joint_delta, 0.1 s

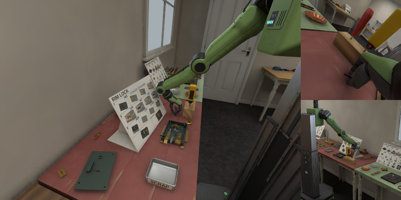R joints 31 17 21 -90 156, 351 -381 15, -5 0 -100, -98 -17 4, 5, tips 13 33 124, 15 62 126, 7 43 75, -10 40 66. Torso joints 874. Base. Camera 404 512 550, 13 -88 -45, -99 -16 3

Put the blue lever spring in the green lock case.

R505501487508500505t504495501i500500500m500500500r500500500 B500500500
